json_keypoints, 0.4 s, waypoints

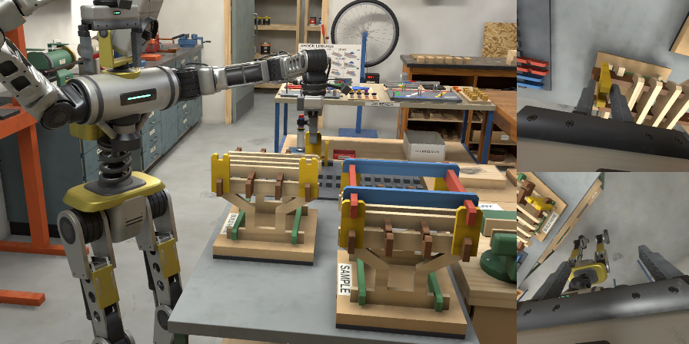R 300 -200 491, 0 0 -100, 0 -100 0, 110. L 467 310 257, 2 1 -100, 55 -84 0, 25. Base. Camera 1329 -901 661, -62 71 -32, 75 66 1
{"right": {"points": [300.4, -199.8, 610.9, 300.4, -134.8, 490.9, 300.4, -264.8, 490.9]}, "left": {"points": [464.6, 308.9, 377.0, 479.3, 291.7, 257.1, 454.8, 329.0, 257.0]}, "base": [0.0, 0.0, 0.000]}

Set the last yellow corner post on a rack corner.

{"right": {"points": [300.2, -200.0, 610.8, 300.3, -135.0, 490.8, 300.2, -265.0, 490.8]}, "left": {"points": [465.7, 308.8, 431.8, 479.5, 291.5, 311.8, 454.9, 328.8, 311.9]}}
